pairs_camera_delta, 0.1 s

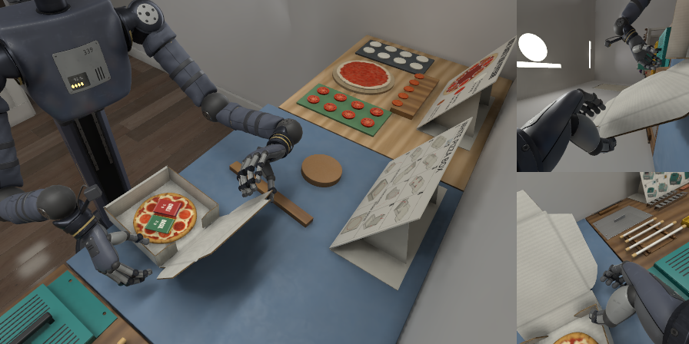R -264 197 819, 65 26 71, 19 85 -49, 59, tips 15 10 124, 21 84 125, 4 84 125, -13 84 121, -28 87 109. L 1 51 817, 3 91 -40, 75 24 61, 57, tips 15 -11 124, 21 -83 125, 4 -82 125, -12 -83 122, -27 -85 109. Base. Camera 821, 3 -69 -72

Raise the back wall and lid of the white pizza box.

R: position x=-13 y=-2 z=-24 rotation rx=-3.0 ry=-10.7 rz=-13.5 grip=+1 thumb thumb_x=+0 thumb_y=+0 thumb_z=+0 index index_x=+0 index_y=+0 index_z=+0 middle middle_x=+0 middle_y=+0 middle_z=+0 ring ring_x=+0 ring_y=+0 ring_z=+0 little little_x=+0 little_y=+0 little_z=+0 | L: position x=-1 y=+1 z=-1 rotation rx=+0.1 ry=+0.0 rz=-0.1 grip=-1 thumb thumb_x=+0 thumb_y=+0 thumb_z=+0 index index_x=+0 index_y=+0 index_z=-1 middle middle_x=+0 middle_y=+0 middle_z=+0 little little_x=+0 little_y=+1 little_z=+0 | base forward=+0 left=+0 turn_left=+0.0
